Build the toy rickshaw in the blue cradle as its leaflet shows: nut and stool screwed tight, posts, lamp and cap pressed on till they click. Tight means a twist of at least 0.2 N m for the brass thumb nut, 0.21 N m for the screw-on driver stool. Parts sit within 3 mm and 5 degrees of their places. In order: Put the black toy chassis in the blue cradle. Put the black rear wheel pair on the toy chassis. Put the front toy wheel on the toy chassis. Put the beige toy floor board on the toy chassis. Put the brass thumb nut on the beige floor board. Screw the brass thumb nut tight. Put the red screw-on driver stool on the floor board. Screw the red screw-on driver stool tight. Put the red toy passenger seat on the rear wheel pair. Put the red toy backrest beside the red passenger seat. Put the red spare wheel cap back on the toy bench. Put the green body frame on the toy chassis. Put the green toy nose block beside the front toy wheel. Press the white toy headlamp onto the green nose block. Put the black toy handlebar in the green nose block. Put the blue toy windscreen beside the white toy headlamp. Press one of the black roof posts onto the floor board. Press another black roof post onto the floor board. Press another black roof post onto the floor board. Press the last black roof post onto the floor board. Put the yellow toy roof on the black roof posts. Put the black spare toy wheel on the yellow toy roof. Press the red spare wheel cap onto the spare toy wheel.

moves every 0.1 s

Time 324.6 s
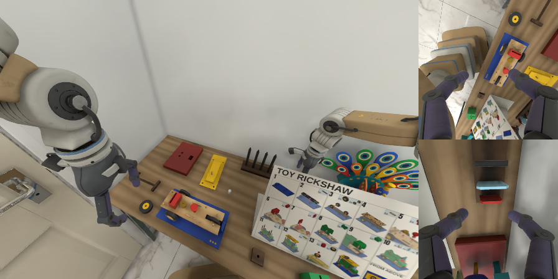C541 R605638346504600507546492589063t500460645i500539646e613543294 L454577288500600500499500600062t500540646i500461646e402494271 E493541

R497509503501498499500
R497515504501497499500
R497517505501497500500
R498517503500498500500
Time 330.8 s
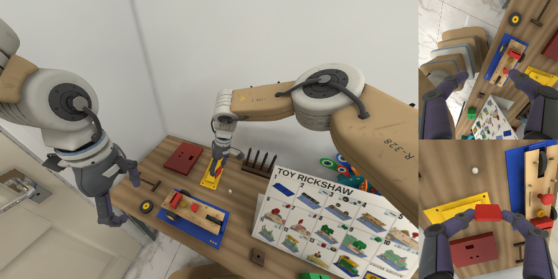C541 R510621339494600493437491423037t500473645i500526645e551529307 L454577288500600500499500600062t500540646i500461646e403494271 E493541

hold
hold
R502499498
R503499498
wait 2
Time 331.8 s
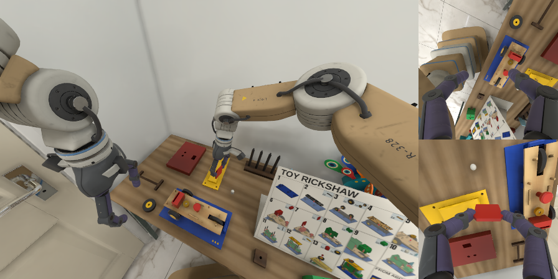C542 R510621339494600493437491423037t500473645i500526645e552528306 L454577287500600500499500600062t500540646i500461646e403494272 E493541

R498498498 L498499498500500500500 B497518552
B496521560
B496522560
B496519553
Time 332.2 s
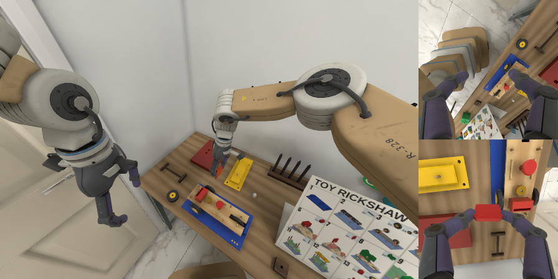C541 R510621339494600493437491423037t500473645i500526645e555528306 L455577287500600500499500600062t500540646i500461646e406494273 E493541

B497514538
L503499499 B499507518
hold
hold
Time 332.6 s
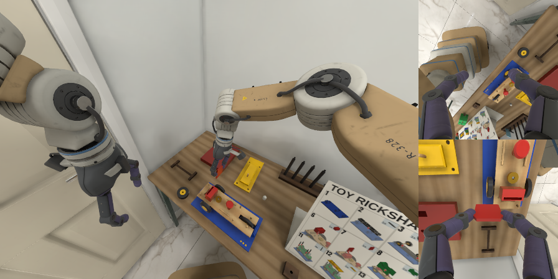C541 R511621339494600493437491423037t500473645i500526645e552528307 L455578288500600500499500600062t500540646i500461646e404494272 E493541

hold
hold
R501502497
R503507497
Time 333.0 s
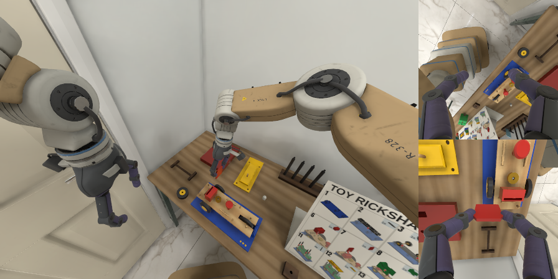C541 R511622339494600493437491423037t500473645i500526645e552529307 L454578288500600500499500600062t500540646i500461646e403494271 E493541

R504510497 L502499499
R503509497
hold
hold
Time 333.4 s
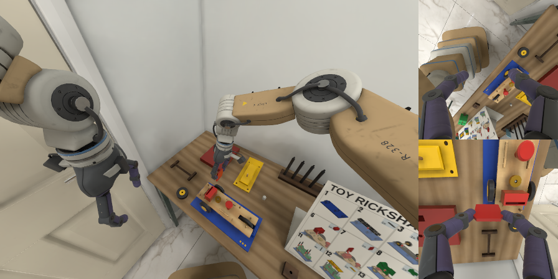C541 R511625338494600493437491423037t500473645i500526645e552531308 L455578288500600500499500600062t500540646i500461646e403494271 E493541

R501499498
hold
R500499498500500499500
R496499494
R492499488501500499500
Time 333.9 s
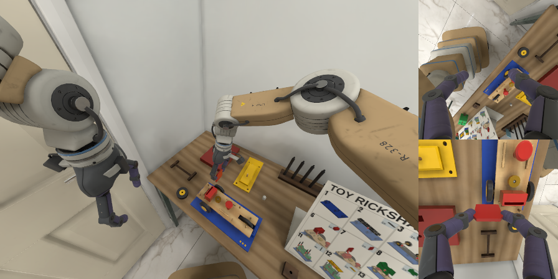C541 R510626337495600493437492423037t500473645i500526645e551531307 L455578288500600500499500600062t500540646i500461646e403494271 E493541

R486500481
R482500477501500499500
R482501476501500498500
R482502477501500498500
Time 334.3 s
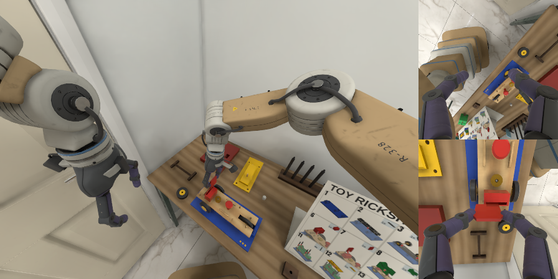C541 R503626329497600495437494423037t500473645i500526645e548531307 L455578288500600500499500600062t500540646i500461646e403494271 E493541

R488504484501500499500
R494506490
R499505496
R501504498
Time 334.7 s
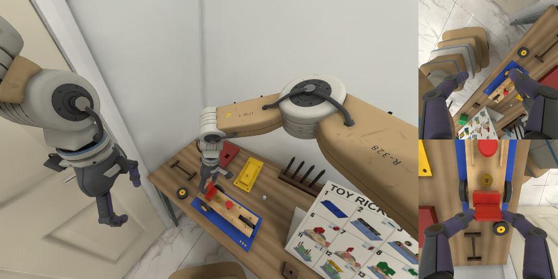C541 R500629325498600496437495423037t500473645i500526645e545532306 L455578288500600500499500600062t500540646i500461646e403494271 E493541

hold
hold
hold
R501499500
hold
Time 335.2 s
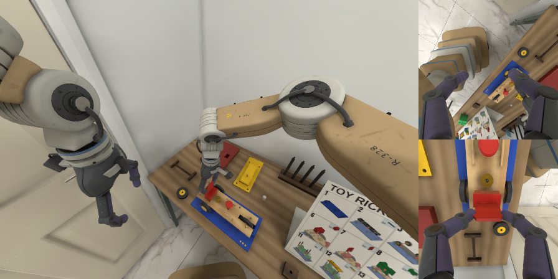C541 R500629326498600496437495423037t500473645i500526645e545533306 L455578288500600500499500600062t500540646i500461646e403494271 E493541

R501499500t500534484i500453475
hold
hold
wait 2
R501498498501501501500
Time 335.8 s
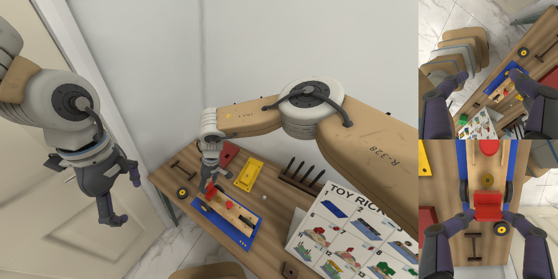C541 R500629326498600496437495422037t500473645i500526646e545533306 L455578288500600500499500600062t500540646i500461646e403494271 E493541

hold
hold
R501499499
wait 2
R501499499499499500500
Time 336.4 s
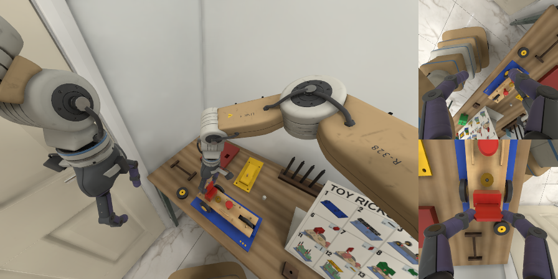C541 R500629326497600496436495423037t500473645i500527646e546533306 L455578288500600500499500600062t500540646i500461646e403494271 E493541

hold
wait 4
R501499499
R501500499
R501501499
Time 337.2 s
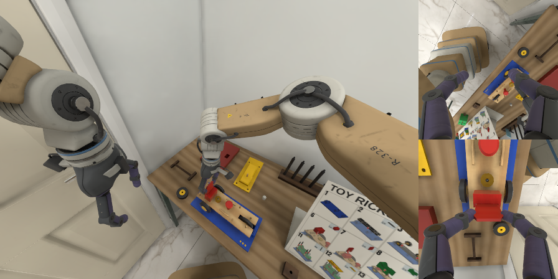C541 R500630326497600495437495423037t500473645i500527646e546533306 L455578288500600500499500600062t500540646i500461646e403494271 E493541

hold
R501500499
R501501499
R501503498
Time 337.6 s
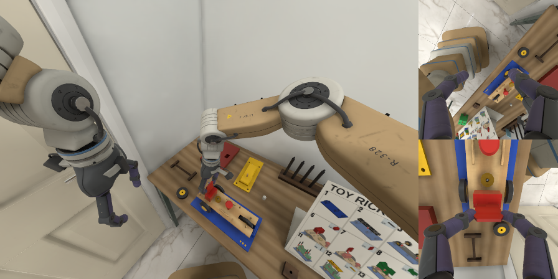C541 R500630326497600495437495423037t500473645i500527646e545534306 L455578288500600500499500600062t500540646i500461646e403494271 E493541

R501499499
R501498498
hold
hold
hold
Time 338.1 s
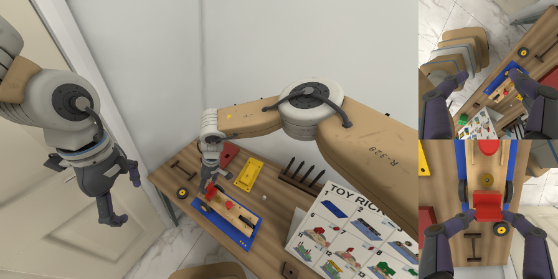C541 R500630326497600495437495422036t500474644i500526646e545534306 L455578288500600500499500600062t500540646i500461646e403494271 E493541

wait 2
R501498499
R501497499501499500500
R502497500
R502498500501499501500
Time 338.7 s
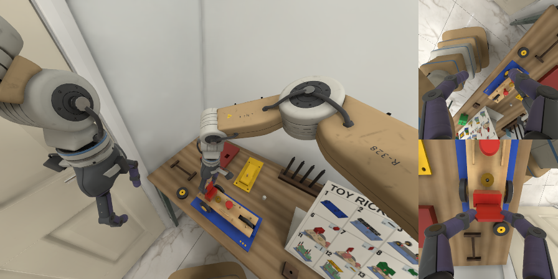C541 R500630326497600496438495422034t500475644i500525646e546533306 L455578288500600500499500600062t500540646i500461646e403494271 E493541

hold
hold
R501499499499500500500
R502499500
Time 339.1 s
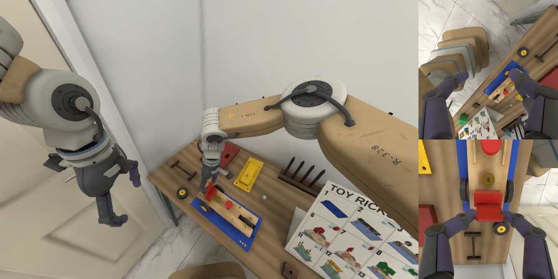C541 R500630326496600496438495422034t500475644i500525646e546533306 L455578288500600500499500600062t500540646i500461646e403494271 E493541

R502499500499500500500
hold
hold
hold
R500498498
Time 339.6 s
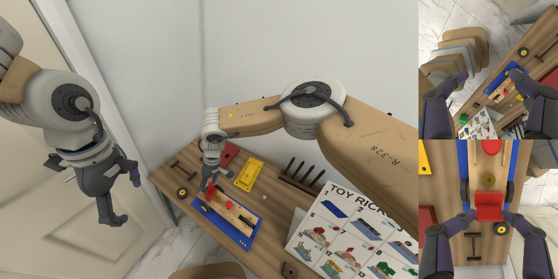C541 R500630326497600495438494422034t500475644i500525646e546533306 L455578288500600500499500600062t500540646i500461646e403494271 E493541

R500498498500501500500
hold
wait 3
R501499499501499500500
Rt500531486i500454474
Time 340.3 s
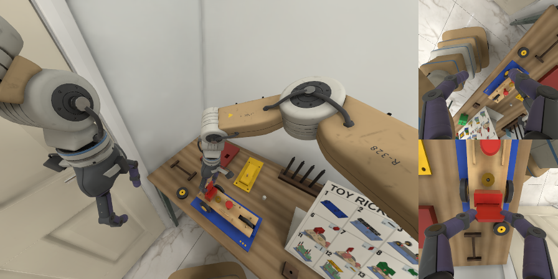C541 R500630326497600495438494422034t500475644i500525646e546533306 L455578288500600500499500600062t500540646i500461646e403494271 E493541

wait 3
R501499499
R501500499
R501501498
R501501498
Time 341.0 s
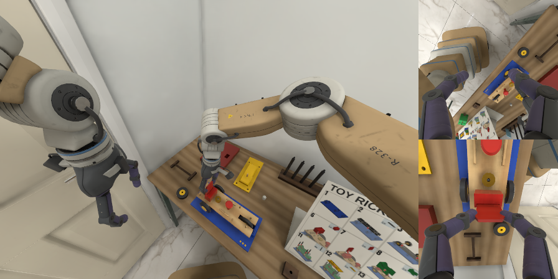C541 R500630326497600496438495422034t500475644i500525646e546534306 L455578288500600500499500600062t500540646i500461646e403494271 E493541

hold
R501501499
hold
R501499499
hold
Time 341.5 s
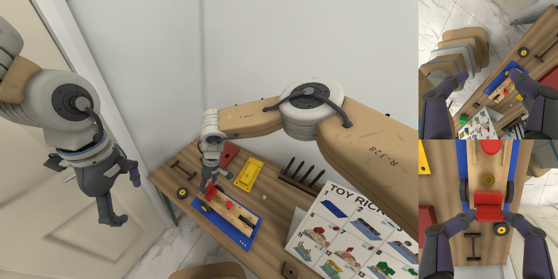C541 R500630326497600496438495422034t500475644i500525646e546534306 L455578288500600500499500600062t500540646i500461646e403494272 E493541

R501499499
hold
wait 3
R501498499
R502498499499500500500
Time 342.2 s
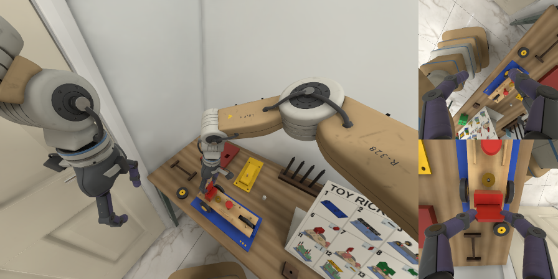C541 R500630326497600496438495422034t500475644i500525646e546534306 L455578288500600500499500600062t500540646i500461646e403494271 E493541

R502498499498500499500
hold
R500498499499500499500
hold
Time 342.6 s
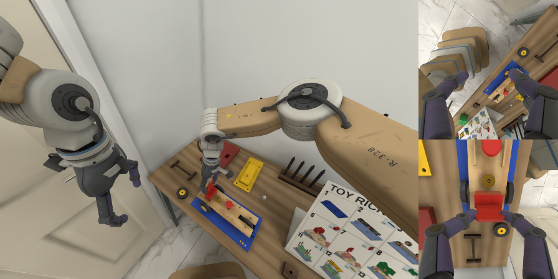C541 R500630326498600494438494422034t500475644i500525646e545534306 L455578288500600500499500600062t500540646i500461646e403494271 E493541

hold
hold
R502499498502500500500
hold
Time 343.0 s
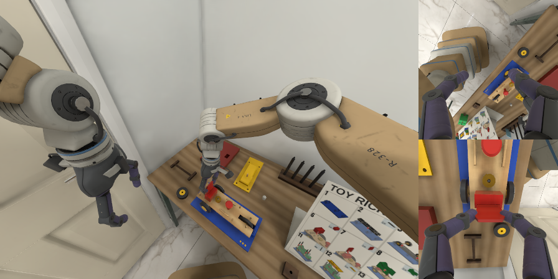C541 R501630326498600495438495422034t500475644i500525646e545534306 L455578288500600500499500600062t500540646i500461646e403494271 E493541

R502498498502500501500
R501498498
hold
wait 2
R501500499
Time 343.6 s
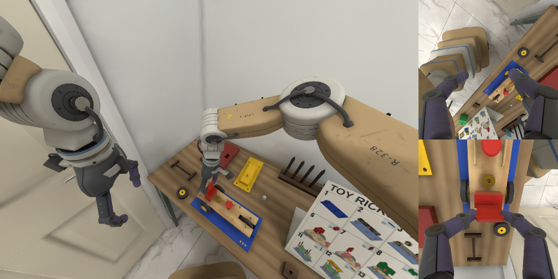C541 R501630326498600496438495422034t500475644i500525646e546533306 L455578288500600500499500600062t500540646i500461646e403494271 E493541

hold
R501500499
R501500499
R501501499
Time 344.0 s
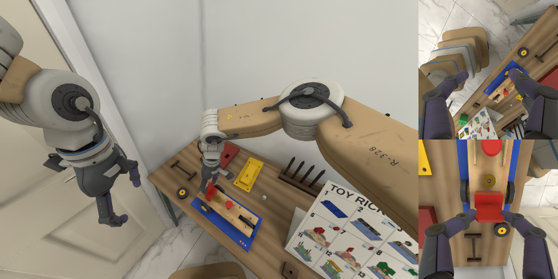C541 R501630326498600496438495422034t500475644i500525646e546534306 L455578288500600500499500600062t500540646i500461646e403494271 E493541

hold
R501502499
R501499499
hold
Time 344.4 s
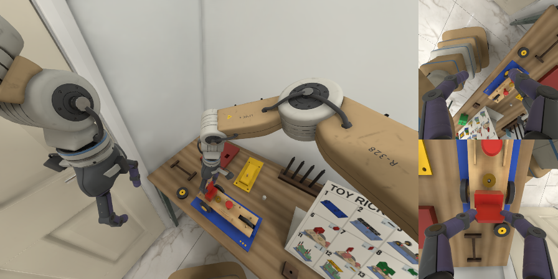C541 R501630326498600496438495422033t500475644i500525646e546534306 L455578288500600500499500600062t500540646i500461646e403494272 E493541

hold
hold
R501498498
hold
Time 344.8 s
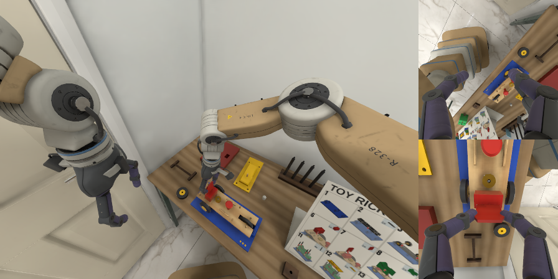C541 R501631326498600496438495422034t500475644i500526646e546534306 L455578288500600500499500600062t500540646i500461646e403494271 E493541

hold
R501498499
R501497499
R501497498501500501500
hold
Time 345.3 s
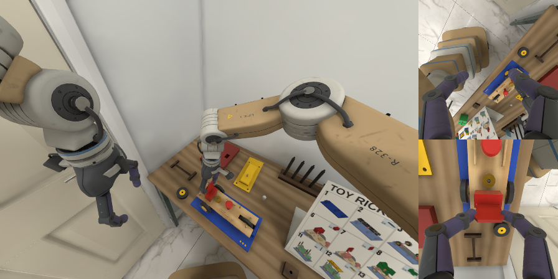C541 R501630326497600496438495422035t500474644i500526646e546534306 L455578288500600500499500600062t500540646i500461646e403494271 E493541

hold
R500499499500500501500
hold
R501499498
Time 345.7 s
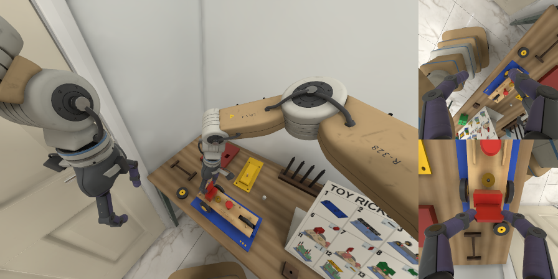C541 R500630326496600497438495422036t500474645i500527646e547534307 L455578288500600500499500600062t500540646i500461646e403494271 E493541

hold
hold
R501498499
R501498499501500499500
Ri500452472
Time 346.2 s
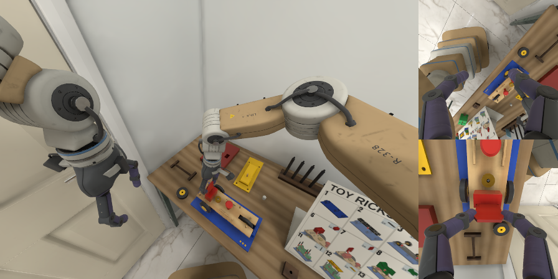C541 R500630326496600497438496422037t500474645i500527646e547533307 L455578288500600500499500600062t500540646i500461646e403494271 E493541

R501499499
hold
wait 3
R501499499499501500500
hold
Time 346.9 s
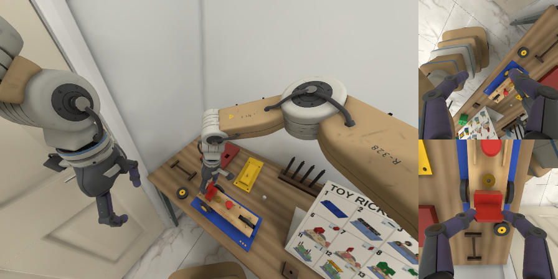C541 R501630326497600497438496422037t500474645i500527646e547533306 L455578288500600500499500600062t500540646i500461646e403494271 E493541

R501499499500500500500
hold
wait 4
R501500499
hold
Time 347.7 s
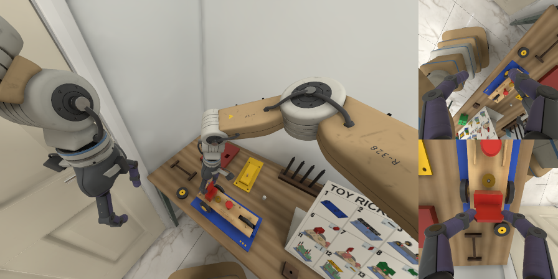C541 R501630326497600497438496422037t500474645i500527646e546534306 L455578288500600500499500600062t500540646i500461646e403494271 E493541

R501501498
hold
R501499499
hold
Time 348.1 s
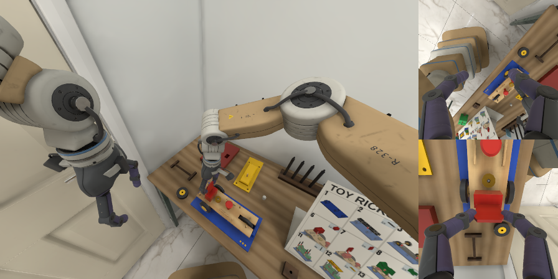C541 R501630326497600497438496422037t500474645i500527646e546534307 L455578288500600500499500600062t500540646i500461646e403494271 E493541

R501499499
hold
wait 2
Rt500531486
R501498498
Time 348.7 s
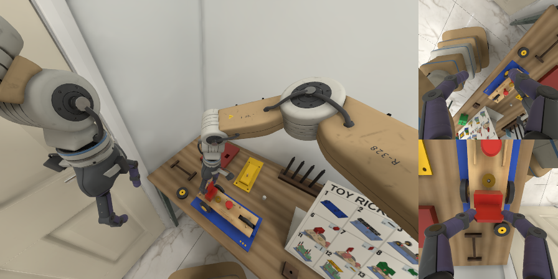C541 R501630326497600497438496422037t500474645i500527646e546534306 L455578288500600500499500600062t500540646i500461646e403494271 E493541

hold
R502498498500500501500
hold
hold
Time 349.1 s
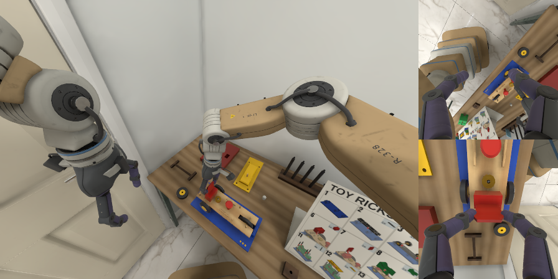C541 R501630326496600497438495422037t500474645i500527646e547533307 L455578288500600500499500600062t500540646i500461646e403494271 E493541

hold
R500498499
R499498500501499500500
hold
hold
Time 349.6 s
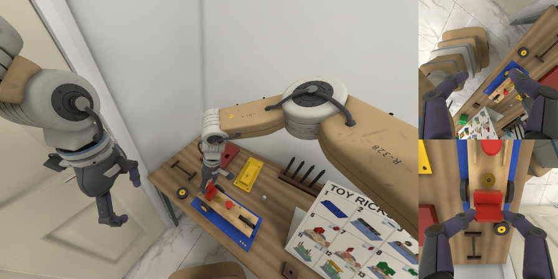C541 R500630326496600498438496421037t500474645i500527646e547533307 L455578288500600500499500600062t500540646i500461646e403494271 E493541

hold
hold
R501499499499501501500
hold
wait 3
